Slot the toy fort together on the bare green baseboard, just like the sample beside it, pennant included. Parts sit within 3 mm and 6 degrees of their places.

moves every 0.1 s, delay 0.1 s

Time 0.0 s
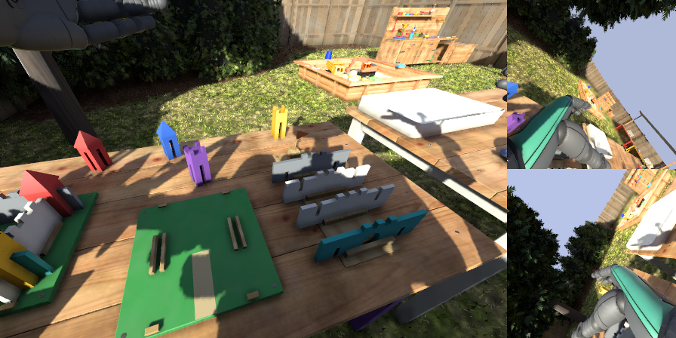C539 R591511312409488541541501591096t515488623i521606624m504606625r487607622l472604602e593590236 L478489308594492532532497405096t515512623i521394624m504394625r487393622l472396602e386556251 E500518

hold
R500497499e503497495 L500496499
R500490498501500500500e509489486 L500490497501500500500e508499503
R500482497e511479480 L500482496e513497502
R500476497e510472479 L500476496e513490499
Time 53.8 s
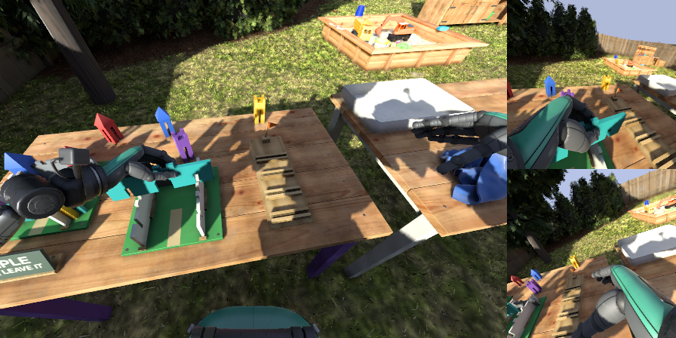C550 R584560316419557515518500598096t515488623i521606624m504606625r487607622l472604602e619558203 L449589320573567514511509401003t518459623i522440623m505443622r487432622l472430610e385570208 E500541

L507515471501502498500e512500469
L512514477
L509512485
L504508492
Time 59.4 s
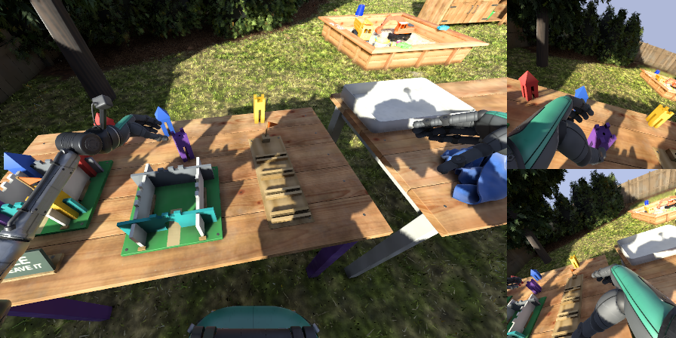C550 R584559316420557515518500598096t515488623i521606624m504606625r487607622l472604602e619558203 L427600373567562542554499416062t515492624i521415625m504415625r487414622l472412609e399583248 E500541

L500513500
L500507499
hold
hold
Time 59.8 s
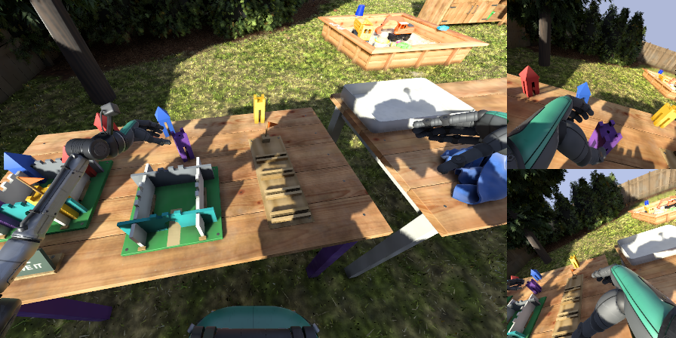C550 R584559316419557515518500598096t515488623i521606624m504606625r487607622l472604602e619558203 L427604374566562542554499416062t515492624i521415625m504415625r487414622l472412609e400584248 E500541

hold
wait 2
L507506504
L513512509
L517516511
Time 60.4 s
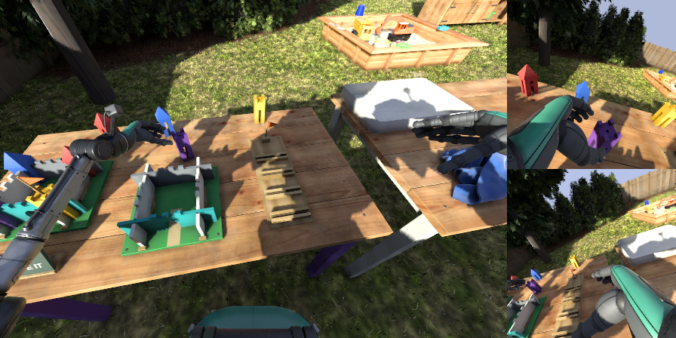C550 R584559316419557515518500598096t515488623i521606624m504606625r487607622l472604602e619558204 L430606375566562542554499416062t515492624i521415625m504415625r487414622l472412609e402585250 E500541

L517516511
L514514509499500500500
L510510507
L506505504500500500500
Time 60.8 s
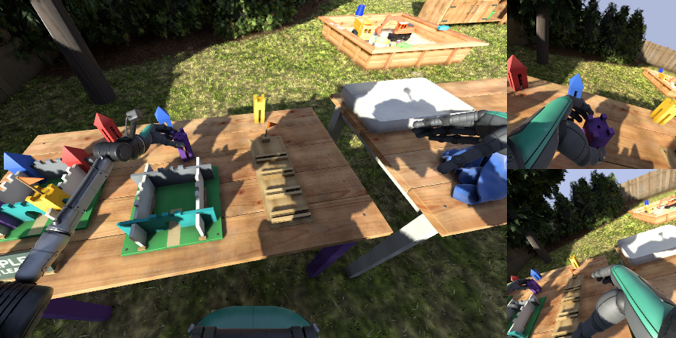C550 R584559316419557515518500598096t515488623i521606624m504606625r487607622l472604602e619558203 L436612379566563541554499416062t515492624i521415625m504415625r487414622l472412609e407587254 E500541

hold
L499499500
hold
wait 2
Lt502485501i501509501m499508501
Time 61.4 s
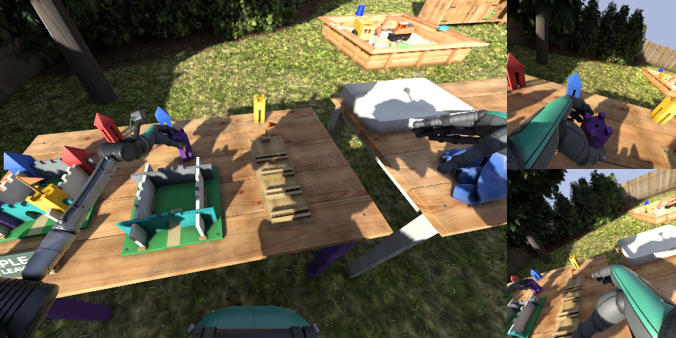C550 R584559316419557515518500598096t515488623i521606624m504606625r487607622l472604602e619558203 L436613380566562541554499416062t515492624i521415625m504415625r487414622l472412609e408587254 E500541

hold
Lt502487500i500509500m500508500
Lt501494499i500508499m500508499
Lt501495498i499509499m500507499
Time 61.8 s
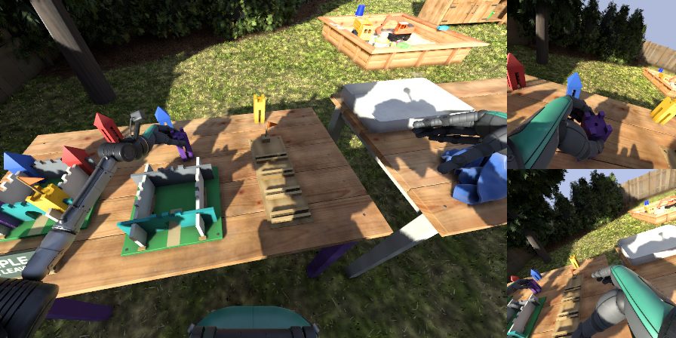C550 R584559316419557515518500598096t515488623i521606624m504606625r487607622l472604602e619558203 L436613380566562541554499416041t517480625i521424626m504424625r487414622l472412609e408587254 E500541

Lt501493498i499510499m500508499
Li499509499m500508499
Lt501491499i500510499m501508500
Li500510498m501508499
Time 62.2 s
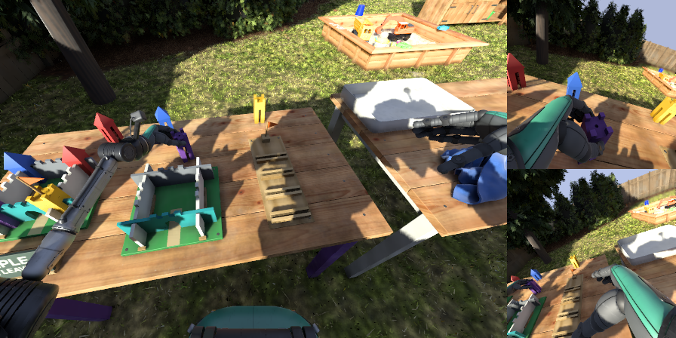C550 R584559316419557515518500598096t515488623i521606624m504606625r487607622l472604602e619558203 L436613380566562542554499416040t517483625i521428626m504428626r487414622l472412609e408587254 E500541

Li501510498m501508499
hold
hold
L500489500
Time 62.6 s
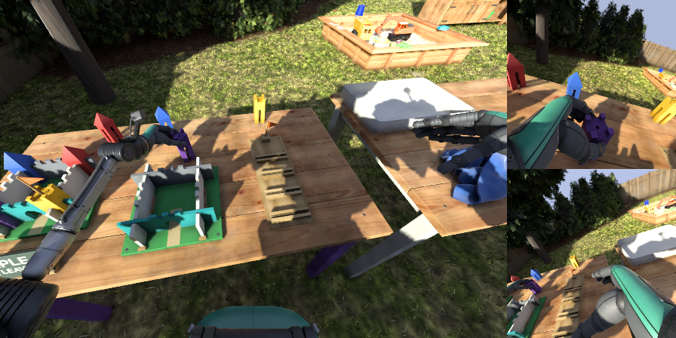C550 R584559316419557515518500598096t515488623i521606624m504606625r487607622l472604602e619558203 L436613380566562541554499416039t517485625i522430625m505430626r487414622l472412609e408587254 E500541

L500478499
L500464499
L501455499
L500449496500501500500
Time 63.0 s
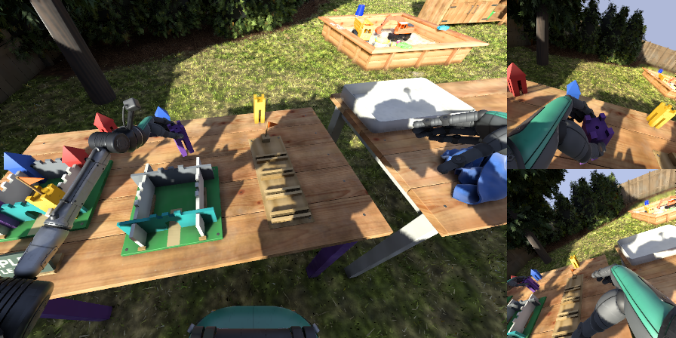C550 R584559316419557515518500598096t515488623i521606624m504606625r487607622l472604602e619558203 L436599380566562542554499416039t517485625i522430625m505430626r487414622l472412609e406585255 E500541

L499450490500502500500
L497457476500504500500
L495468462500506500500
L493482453500508500500e472491463
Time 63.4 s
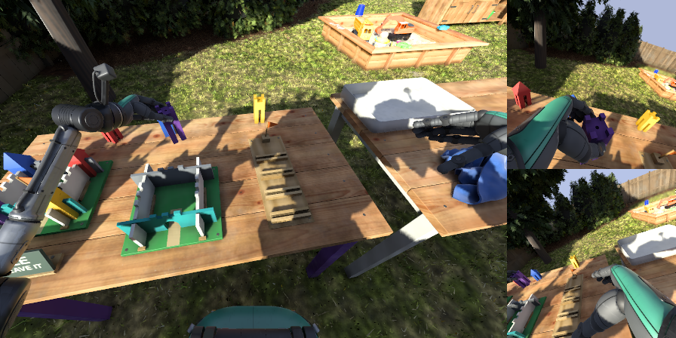C550 R584559316419557515518500598096t515488623i521606624m504606625r487607622l472604602e619558203 L434581370568563539550499414039t517485625i522430625m505430626r487414622l472412609e398581251 E500541

L492493449500509500500
L493498447500509500500
L493499447499509500500
L493499447499509500500
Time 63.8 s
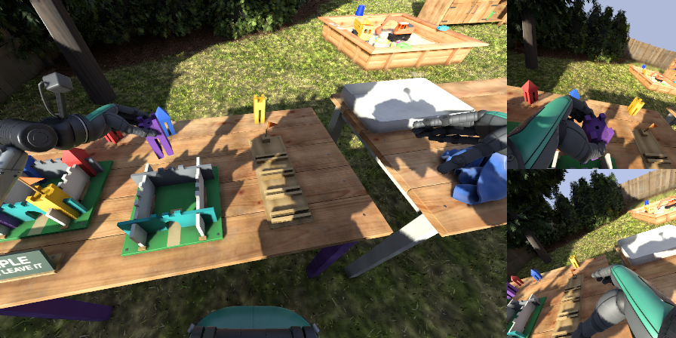C550 R584559316419557515518500598096t515488623i521606624m504606625r487607622l472604602e619558203 L431579348572563531540499408039t517485625i522430625m505430626r487414622l472412609e389578232 E500541

L492499447500509499500
L492499447500509499500
L491499447500509500500
L491501447499508500500
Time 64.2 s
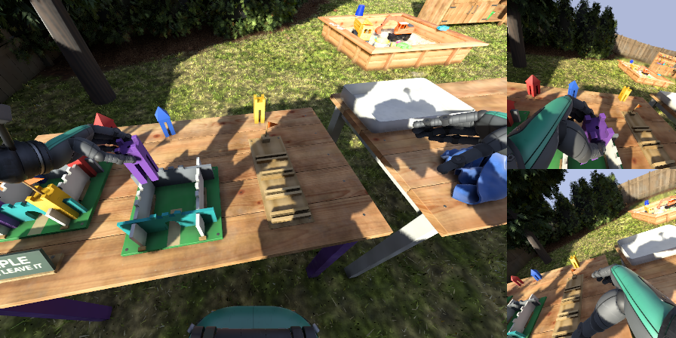C550 R584559316419557515518500598096t515488623i521606624m504606625r487607622l472604602e619558203 L427578325575562522528500404039t517485625i522430625m505430626r487414622l472412609e391578211 E500541

L491503448499508500500
L492510455500507500500
L494517466500506500500
L496521481
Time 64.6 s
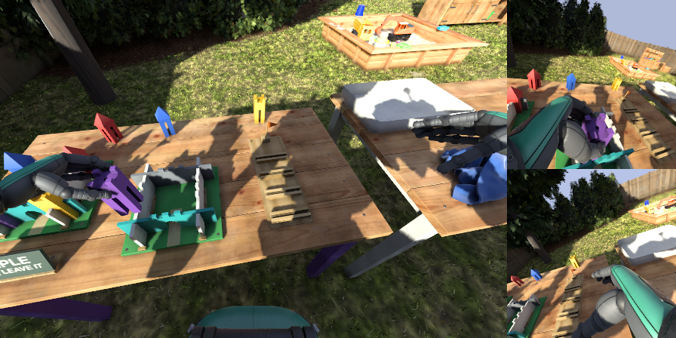C550 R584559316419557515518500598096t515488623i521606624m504606625r487607622l472604602e619558204 L424582306577563515519499402039t517485625i522430625m505430626r487414622l472412609e400580196 E500541

L498520494
L499513500
L499506500
hold
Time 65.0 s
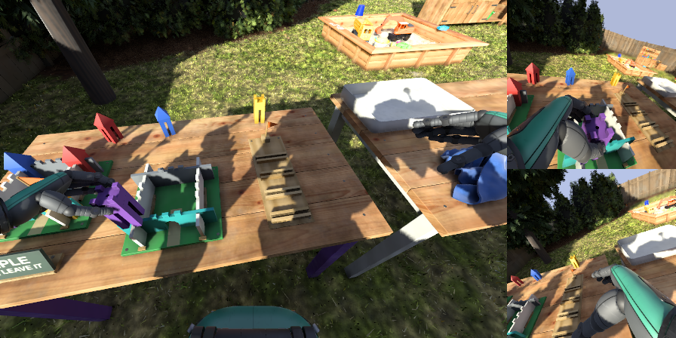C550 R584559316419557515518500598096t515488623i521606624m504606625r487607622l472604602e619558203 L424587304577562513518499402039t517485625i522430625m505430626r487414622l472412609e403581193 E500541

hold
L500500500
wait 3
L497503501501501502500
L495507502501502504500
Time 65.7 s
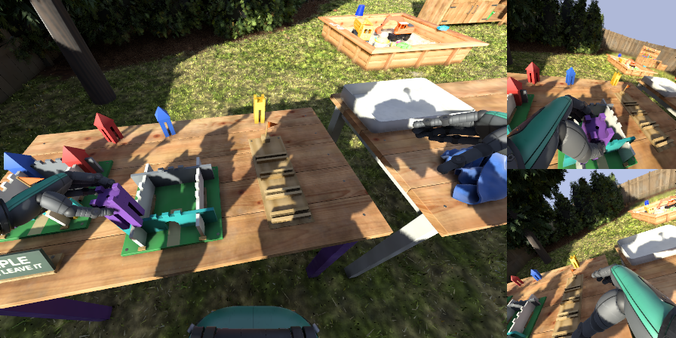C550 R584559316419557515518500598096t515488623i521606624m504606625r487607622l472604602e619558203 L423588304576563513518500402039t517485625i522430625m505430626r487414622l472412609e403581193 E500541

L496510502
L498511501
L500510500501500501500
L500510500
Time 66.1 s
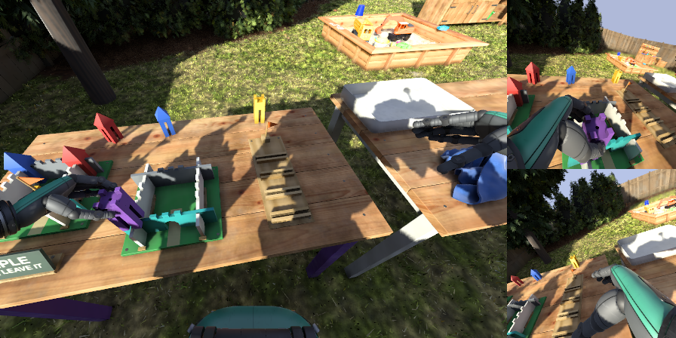C550 R584559316419557515518500598096t515488623i521606624m504606625r487607622l472604602e619558203 L422593305575565513516501401039t517485625i522430625m505430626r487414622l472412609e404582193 E500541

L500515500500500500500
L499520500
L499523500
L499524500
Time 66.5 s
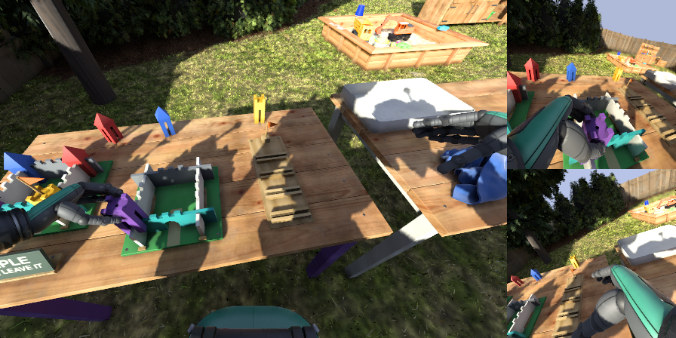C550 R584559316419557515518500598096t515488623i521606624m504606625r487607622l472604602e619558203 L422601305575565513516501401039t517485625i522430625m505430626r487414622l472412609e406583193 E500541

L500521500
L500517500
L499512500
L500508500
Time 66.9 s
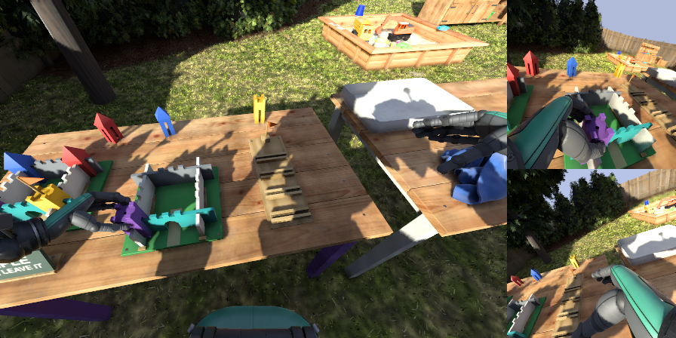C550 R584559316419557515518500598096t515488623i521606624m504606625r487607622l472604602e619558203 L422609305575565513516501401039t517485625i522430625m505430626r487414622l472412609e408584193 E500541

L500504500
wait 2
Lt500494499i499499500m500499499
Lt499500500i499500500m500501500
Lt500501500i500499500m500499500r500499500l500499500
L501500500t500502500i501499500m500499500r500498500l500498500
Lt500502500i501498500m500498500r500497500
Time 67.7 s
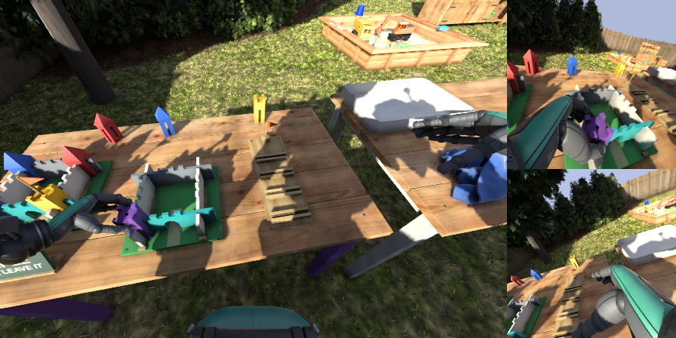C550 R584559316419557515518500598096t515488623i521606624m504606625r487607622l472604602e619558203 L422610305575565513516501401042t518486625i522429626m505429626r487414622l472411609e408585193 E500541

L499499500t500503500i500497500m500497500r500496500l500498499
L493494499t499508500i500490500m500489500r500491500l500494497
L486488497t498508500i499488500m500487499r500491500l500492497
L480481496t498505500r500495500l500493497
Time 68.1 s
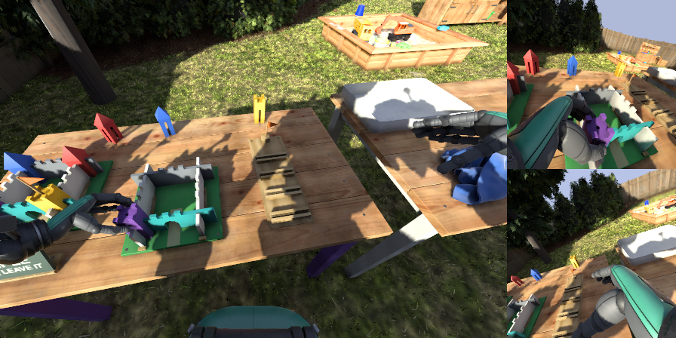C550 R584559316419557515518500598096t515488623i521606624m504606625r487607622l472604602e619558203 L420608304575565513516501401054t517491625i522422626m505422626r487407622l473409609e407584193 E500541

L478475496t498500499r500500499l499497499
L483469497t499497500r500503500l500501500
L491467498r500504500l499501501
L497472499t500499500r500504500l500502501
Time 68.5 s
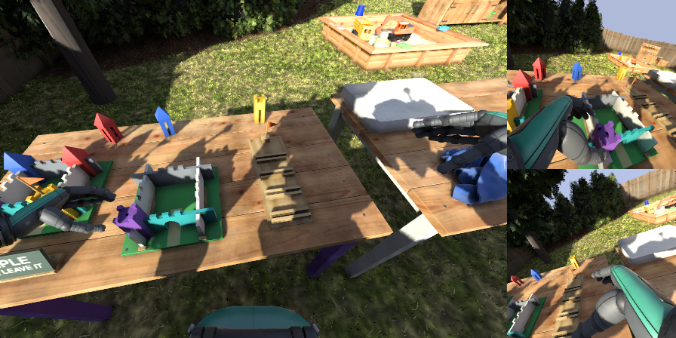C550 R584559316419557515518500598096t515488623i521606624m504606625r487607622l472604602e619558203 L413597303575565513516501401063t515493625i521415626m505414625r487405622l473406607e403581194 E500541

L500480500r500504500l500503501e492494501
L500489500r500504500l500504501
Lr500505500l500504501
Ll500503501
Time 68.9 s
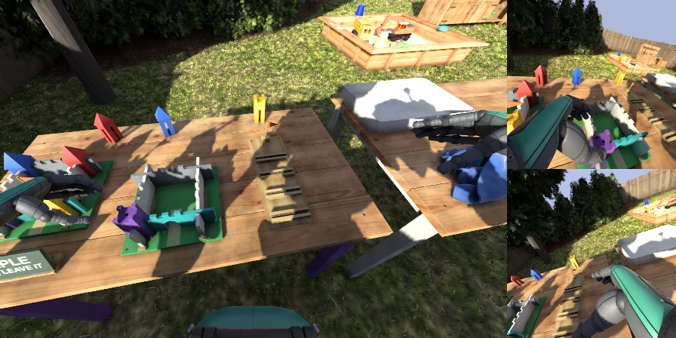C550 R584559316419557515518500598096t515488623i521606624m504606625r487607622l472604602e619558203 L412590303575565513516501401062t515492625i521415626m505414625r487410622l473410609e401579194 E500541

Lr500503500
B501500499
B507501489
B517504473
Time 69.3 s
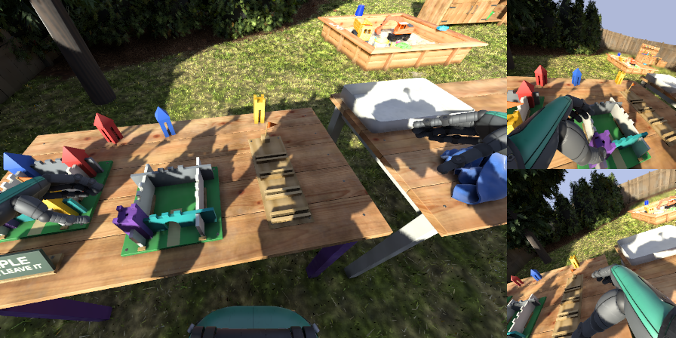C550 R584559316419557515518500598096t515488623i521606624m504606625r487607622l472604602e619558204 L412590303575565513516501401062t515492625i521415626m505414625r487414622l473412609e401580195 E500541

B526506457
B531506451
B529505454
B521504467
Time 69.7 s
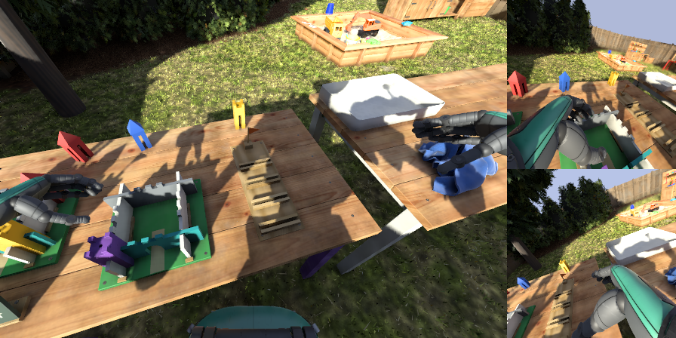C550 R584559316420558515518500598096t515488623i521606624m504606625r487607622l472604602e620558202 L412590302575565513516501401062t515492625i521415626m505414625r487414622l473412609e401579193 E500541

B509502484
hold
hold
hold
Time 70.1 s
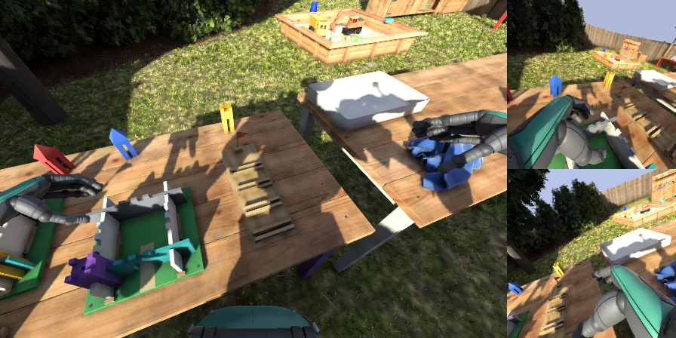C550 R584559316419557515518500598096t515488623i521606624m504606625r487607622l472604602e619558204 L412590303575565513516501401062t515492625i521415626m505414625r487414622l473412609e401580195 E500541

hold
hold
hold
hold
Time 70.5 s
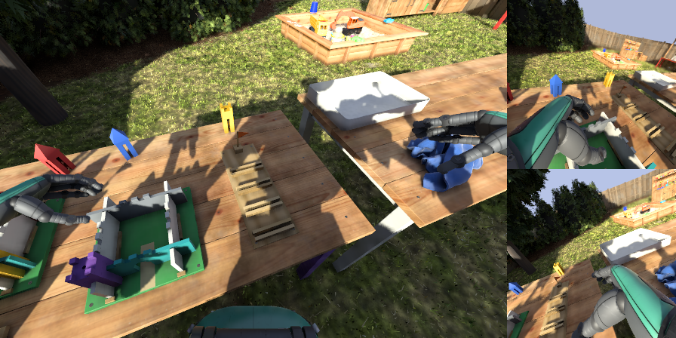C550 R584559316419557515518500598096t515488623i521606624m504606625r487607622l472604602e619558203 L412590303575565513516501401062t515492625i521415626m505414625r487414622l473412609e401580194 E500541

hold
hold
L491499505500496500500
L481499510499492501500
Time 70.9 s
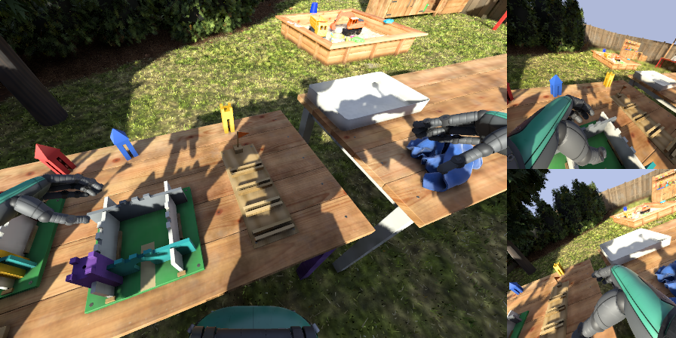C550 R584559316419557515518500598096t515488623i521606624m504606625r487607622l472604602e619558203 L411590304574565514518501402062t515492625i521415626m505414625r487414622l473412609e401580194 E500541

L471499516498488501500
L464498520498484501500
L460497522498482502500
L458497523498482502500
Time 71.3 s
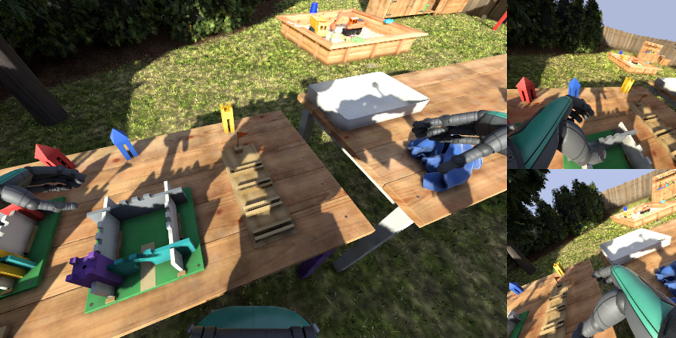C550 R584559316419557515518500598096t515488623i521606624m504606625r487607622l472604602e619558203 L396589312569567528539498408062t515492625i521415626m505414625r487414622l473412609e397578198 E500541

L458498523498482502500
L458498523499481502500
L459498523499481502500
L459497523498481502500
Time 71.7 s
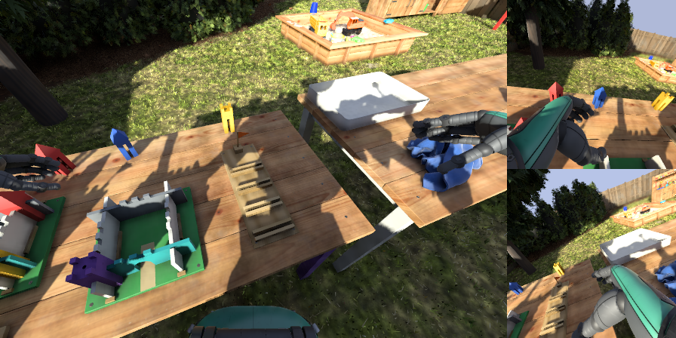C550 R584559316419557515518500598096t515488623i521606624m504606625r487607622l472604602e619558203 L377589323557570543562497421062t515492625i521415626m505414625r487414622l473412609e391576205 E500541

L459497524498481502500
L459498524498481502500
L458498524498481502500
L458498524498481502500
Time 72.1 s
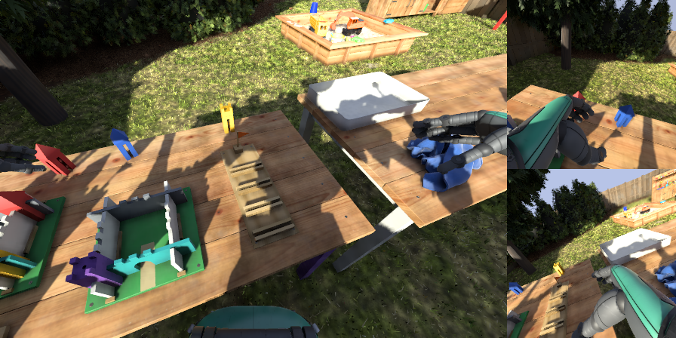C550 R584559316419557515518500598096t515488623i521606624m504606625r487607622l472604602e619558203 L359588333542573554581497441062t515492625i521415626m505414625r487414622l473412609e386573214 E500541

L459498524498481502500e486485526
L459499524498481502500
L459500524498481502500
L459503524498482502500
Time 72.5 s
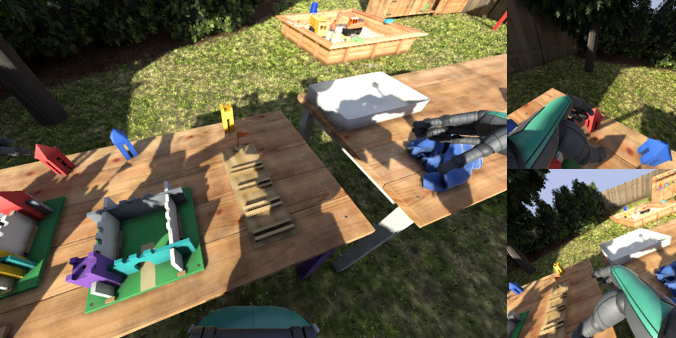C550 R584559316419557515518500598096t515488623i521606624m504606625r487607622l472604602e619558203 L341588344525575561594498465062t515492625i521415626m505414625r487414622l473412609e380566227 E500541

L463511520498484502500
L470521516498486502500
L483532510499491502500
L493537505500496501500
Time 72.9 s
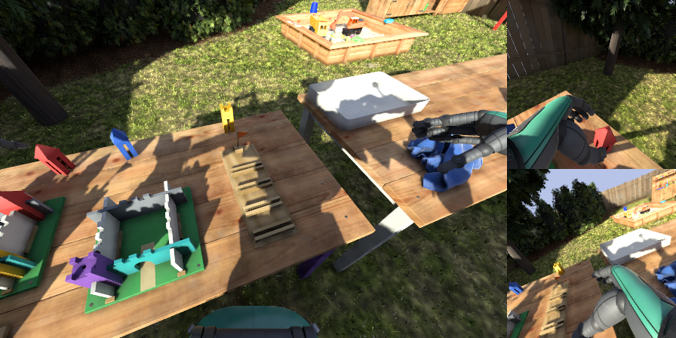C550 R584559316420557515518500598096t515488623i521606624m504606625r487607622l472604602e619558203 L328596351511577562599500483062t515492625i521415626m505414625r487414622l473412609e381565238 E500541

L499533501
L500522500
L500513499
L501506500
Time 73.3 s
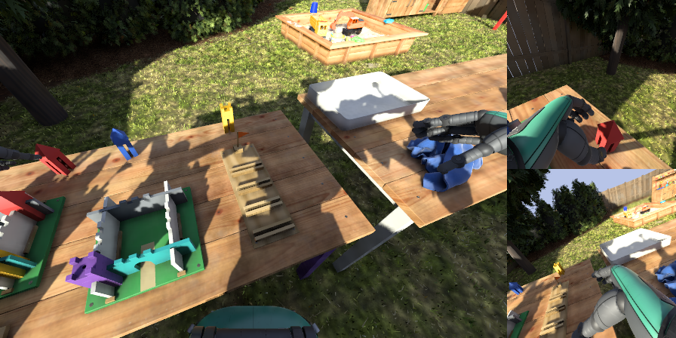C550 R584559316419557515518500598096t515488623i521606624m504606625r487607622l472604602e619558203 L328606352510577563599500484062t515492625i521415626m505414625r487414622l473412609e384569240 E500541

hold
L500500500
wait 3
L499507505
L498515511
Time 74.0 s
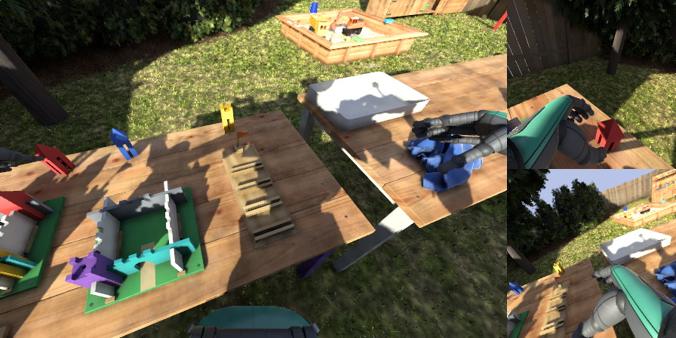C550 R584559316419557515518500598096t515488623i521606624m504606625r487607622l472604602e619558203 L328607352510577563599500484062t515492625i521415626m505414625r487414622l473412609e384569241 E500541

L499520515
L501520516
L502516513
L502511509500499500500
